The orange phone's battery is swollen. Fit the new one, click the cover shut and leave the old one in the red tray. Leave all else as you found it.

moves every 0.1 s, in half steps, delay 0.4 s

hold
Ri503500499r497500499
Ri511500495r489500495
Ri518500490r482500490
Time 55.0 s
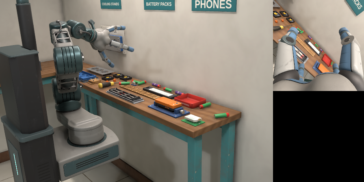C518 R473567626561542567572506430161t500407658i593500658m500593658r407500658e435560522

Ri523500486r477500486
Ri515500490r485500490
Ri514500490r486500490
Ri509500492r491500492
hold
Rt500501500m500499500
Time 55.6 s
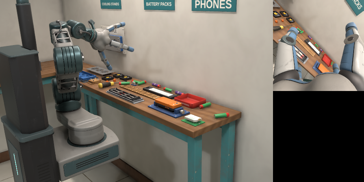C518 R473567626561542567572506430161t500407658i613500647m500593658r387500647e435560522

R504502497497498501500t500512500m500488500
R509508495492496498500
R517514492487494498500t500511499m500489499
R522520491481492498500t500511499m500490499
R531526486474488499500t500511500m500489500
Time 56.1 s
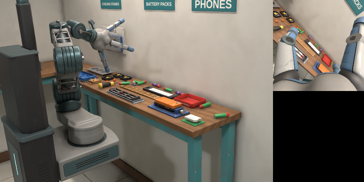C518 R473567626561542567572506431161t500408658i624500638m500592658r376500638e435560522

R539532483468484498500t500512500m500488500
R547538480463480498500t500513500m500488500
R550544477461478499500t500512500m500488500
R553546476458476500500t500512500m500488500
R555546477458474500500t500512500m500488500
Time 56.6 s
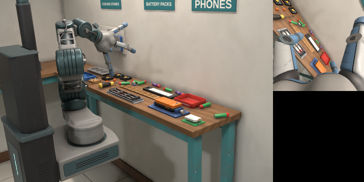C518 R478572623557552564577494436127t500428657i624500638m500574658r376500638e436562522

R555546477458472500500t500512500m500488500
R554546475459472503500t500512500m500488500
R554546475461470504500t500505500m500488500
R556546476464470505500t500505500m500495500
R556546476466468506500t500504500m500495500
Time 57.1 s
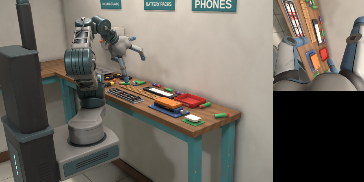C518 R491585617545573552588473461090t500447657i624500638m500556658r376500638e444562524

R556546476465466508500t500505499i499500500m500493498r501500500
R554548475467466509500t500514496i497500503m500477493r503500503
R554548475470464512500t500506499i499500501m500491498r501500501
R553546476472464513500t500497501i501500499m500504501r499500499
R555546477473464514500
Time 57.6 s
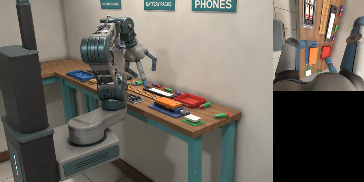C518 R505597611530589534595469498068t500458657i624500638m500544658r376500638e460553524

R551546480476464513500
R549542481478466514500m500503501
R542536482481472511500
R533530487485478508500
R525520490488484506500
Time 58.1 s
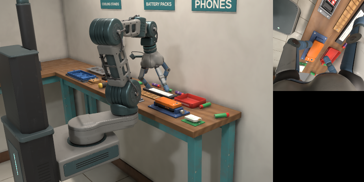C518 R518610604511598515592484536060t500460657i624500638m500539656r376500638e470538534

R516514494491488505500
R509508495
hold
hold
R500500500500500500500
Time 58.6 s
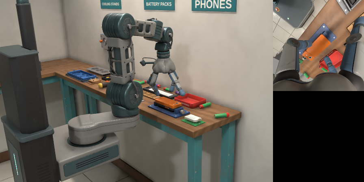C518 R526618600501600501582499557063t500459657i624500638m500541657r376500638e480535546

hold
hold
R499510502
R498524504
R499534502500498500500
R499538502
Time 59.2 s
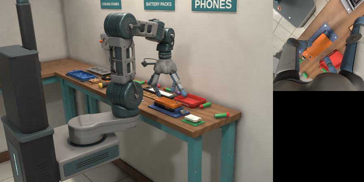C518 R527619600500600500581500558063t500459657i624500638m500541657r376500638e482535547

R500534500
R500526500
R500514500
R500506500
hold
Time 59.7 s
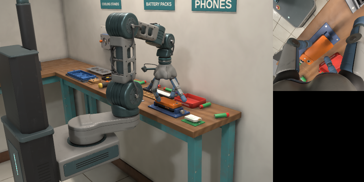C518 R527626600500600500581500559063t500459657i624500638m500541657r376500638e483535549

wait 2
Rt500504500m500496500
R501500498
Rt500504500m500496500
Rt500504500m500496500
Rt500504500m500496500
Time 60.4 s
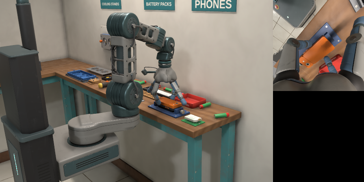C518 R527629600500600500581500559063t500459657i624500638m500541657r376500638e484535550

Rt500499500m500496500
R500500500t500508497i499500500m500488496r501500500
Rt500524489i497500503m500465482r503500503
Rt500538478i493500506m500448463r507500506
Rt500540476m500445457
R500496500i493500505m500445457r507500505
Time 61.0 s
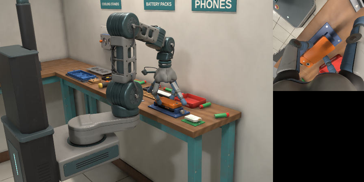C518 R527629600500600500581500559054t500464658i624500638m500536658r376500638e484535550

R500492500i493500505r507500505
R500484500i493500505r507500505
R500472500i493500505r507500505
R500466500i493500505r507500505
R500472500i493500504m500445456r507500504
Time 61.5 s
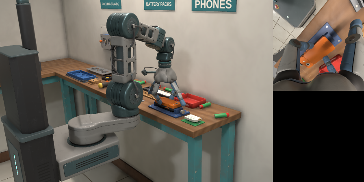C518 R527629600500600500581500559049t500467656i617500644m500534657r383500644e484535549

R500480500t500538478i493500504r507500504
R500488500
Ri494500503r506500503
hold
hold
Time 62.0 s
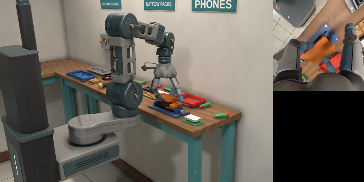C518 R527623600500600500581500559048t500467655i607500651m500534657r393500651e482535548

R512492493t500534482i496500502m500449464r504500502
R533484482500498500500t500529486i494500502m500455471r506500502
R562488467500496500500t500524490i493500503m500461478r507500503
R585496456500494500500t500518494i492500503m500469485r508500503
R597500449500494500500t500513496i492500503m500477490r508500503
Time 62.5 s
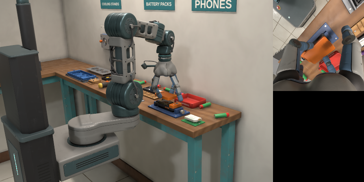C518 R527621600500600500581500559048t500467655i599500655m500534657r401500655e482535548

R601500446503494499500t500507498m500486495
R601502446503494499500t500504499i499500500m500492497r501500500
R597510449501494498500t500503500i506500498m500494498r493500498
R579534460501494498500t500503500i512500495m500495499r488500495
R553560472t500502500i514500494m500496499r486500494
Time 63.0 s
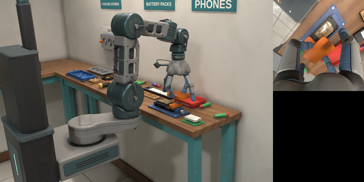C518 R544619591499600500579500562050t500465656i590500659m500534657r410500659e489536548

R527570486i514500493m500497499r487500493
R508566497i512500494m500497499r488500494
R499548502i510500494m500498499r490500494
R497528501i508500495r492500495
R497514501i506500496r494500496
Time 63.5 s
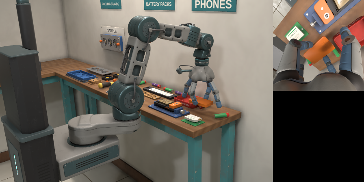C518 R565626580499600502576500566053t500464657i597500656m500535657r402500656e504540548

R500506500t500501500i505500497r495500497
Ri504500497r496500497
hold
Ri502500498r496500497
hold
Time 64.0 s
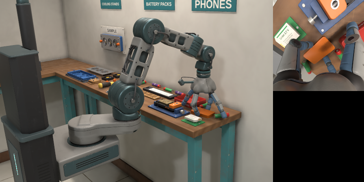C518 R566637579500600502576499565053t500464657i612500648m500536657r388500648e508541550

Rr496500497
Rm500499500r499500500
R500502500t500501500i499500501m500501500r502500502
Rt500498500m500502500
Rt500496500m500503500
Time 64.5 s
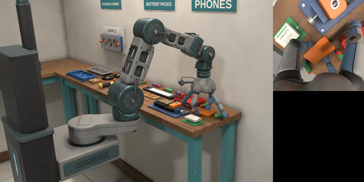C518 R566637579500600501576499565053t500464657i616500644m500536657r382500644e508541550

R500500500
R500498500m500501500
R500486500
R500466500t500498500i502500498r498500499
R491440505t500499500i505500496m500501500r496500496
R476420513i506500495r494500495
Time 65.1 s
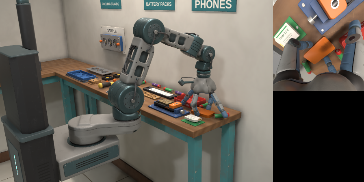C518 R567637579500600501576499565059t500461657i616500645m500539657r383500645e508541550

R452426526498502499500i506500495r495500495
R426452540497504501500e445484494
R407480551499506502500r498500498
R400494552499506502500i502500499
R397500553499506502500r499500499
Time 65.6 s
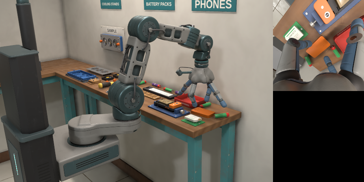C518 R563623581500600502576499565062t500459657i620500641m500540657r379500641e503539548

R400500552499508502500
R414500546499506502500
R435500535499504502500
R461502521
R483500508
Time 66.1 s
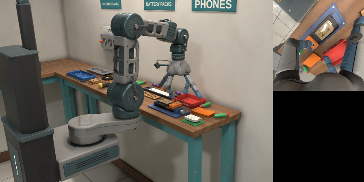C518 R539619594500600501579499561062t500459657i624500638m500540657r376500639e488536547

hold
hold
hold
hold
R499516502t500512500m500489500
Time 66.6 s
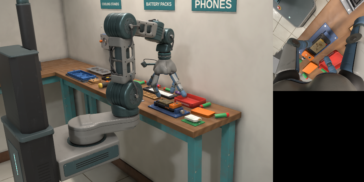C518 R527619600500600500581500559062t500459657i624500638m500540657r376500638e482535547

R499532502
R499538502t500508500m500492500
R500532500t500501499i499500501m500497499r501500501
R500520500t500502500i500500499m500497500r500500499
R500510500t500502500i499500501m500498500r501500500
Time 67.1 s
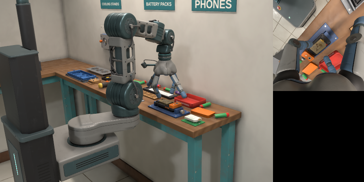C518 R527621600500600500581500559052t500465658i624500638m500536657r376500638e482535548

Rt500502500i498500502r502500502
Rt500499500i501500500m500501500r499500499
Rt500501500i499500501m500498500r501500501
Rt500499500i501500499m500501500r499500499
Rt500501500i499500500m500498500r501500501
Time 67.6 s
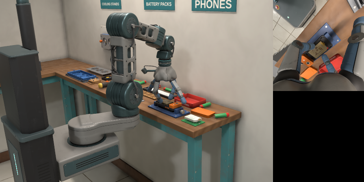C518 R527627600500600500581500559039t500472657i623500639m500529657r377500639e484535549

Rt500504500i501500499m500496500r499500499
Rr499500499
R498500499t500504500m500496500
Rt500504500m500496500
Rt500504500m500496500
Rt500504500m500496500
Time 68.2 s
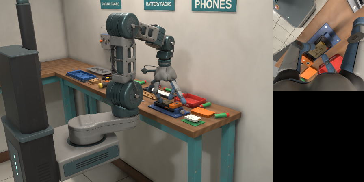C518 R527627600500600500581500559034t500474657i623500639m500527657r377500639e484535549

Rt500505500m500496500
Rt500505500m500496500
Rt500505500m500496500
Rt500505498i499500501m500493497
Rt500513492i495500504m500479488r503500503
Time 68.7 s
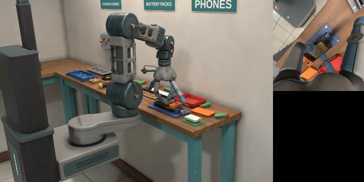C518 R527627600500600500581500559023t500480657i624500638m500521657r376500638e483535549

Rt500522486i493500506m500467478r506500506
Rt500524485i493500506m500465476r507500506
Ri493500505r508500506
Ri493500505r507500506
Ri493500505r507500505
Ri493500505r507500505
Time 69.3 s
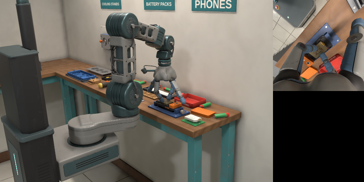C518 R527627600500600500581500559020t500481658i619500642m500520657r380500642e483535549

Ri493500505r506500504
R504500502495500506500i493500504r506500503
R505500504490500513500
R506498505486500520500i496500502r504500502
R508498506483500523500i495500502r506500503
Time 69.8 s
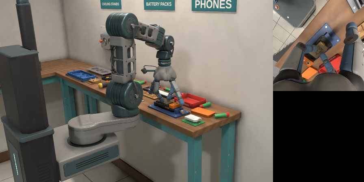C518 R527627600500600500581500559020t500481658i609500650m500520658r390500650e483535549

R508496506483500523500i495500502r507500504
R505496504485500522500
R504492502490500517500
R504486502492500512500
R506472501
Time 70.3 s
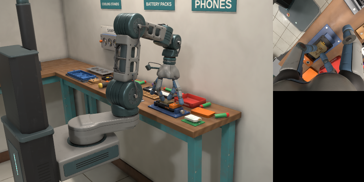C518 R528626601485598489580518558020t500481658i601500654m500520657r398500654e490537557

R512464503501500498500
R541472513507500490500i499500501
R573488523512500484500
R595498529515502478500
R600500532516502476500
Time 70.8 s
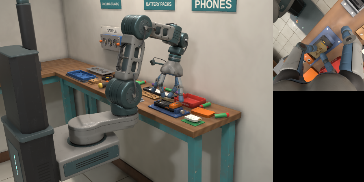C518 R529622602475595482577531556020t500481657i598500655m500520658r402500656e497539565

R596502532516500476500
R588506528515500478500
R559518519512500484500
R531528510507500490500
R509522504
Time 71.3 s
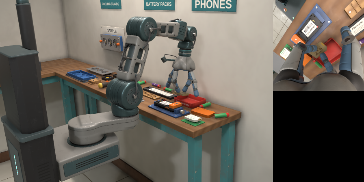C518 R549619608490599493581512557020t500481657i597500656m500520658r402500656e502541565

R501508503
R500500500
hold
hold
hold
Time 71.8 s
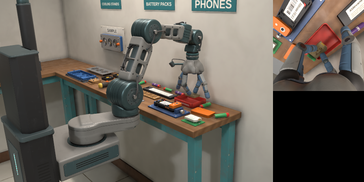C518 R560624612499600500581501558020t500481657i597500656m500520658r402500656e506544567

R500512500
R498524499
R498534499
R498538499
R500534500
R500526500
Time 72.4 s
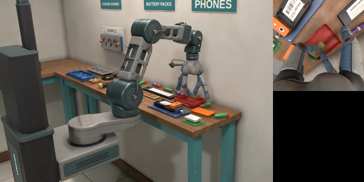C518 R560625612500600500581500558020t500481657i597500656m500520658r402500656e506544567

R500514500
R500508500
R500502500
hold
hold
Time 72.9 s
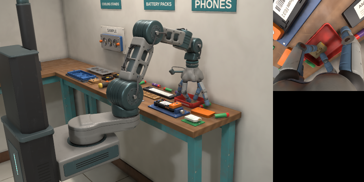C518 R560633612500600500581500558020t500481657i597500656m500520658r402500656e508545568

Rt500521487i503500499m500468479r498500499
R500500500t500510493i513500493m500482489r488500493
Rt500496499i521500487m500501498r480500488
Rt500491501i518500488m500508500r482500488
R500498500t500490502i512500491m500509501r486500490
R500492500t500493501i508500493r491500493
R500476500t500498500i506500494m500503500r494500494
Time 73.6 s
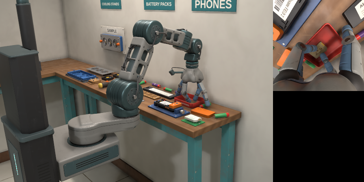C518 R560634612500600500581500558020t500481656i604500653m500520657r396500653e508545568

R500456496
R498436477502500501500
R494430453
R489452420503500504500
R485480400505500504500i500500501e477480418
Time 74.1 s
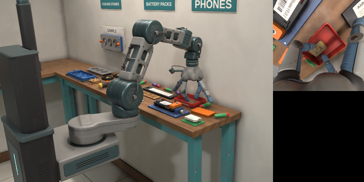C518 R560631612500600500581500558038t500471657i622500639m500528657r378500640e508545568

R486496389506500505500
R485500387506500505500i501500500
R483500390506500505500
R484500389506500507500
R486500389506500507500
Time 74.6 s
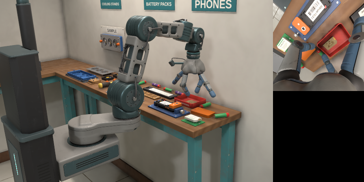C518 R558619594498600503581500558038t500472657i624500638m500528657r376500639e502539555

R486504398505500504500
R489516429503500504500
R493526459
R498520486
R500506496
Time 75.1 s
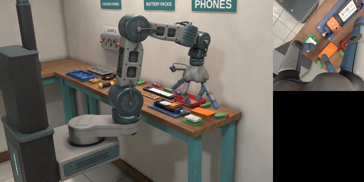C518 R554619566494599509581500558038t500472657i625500638m500528657r376500639e494536536

R500500500
hold
hold
hold
R499518502t500499500m500502500
R498536504
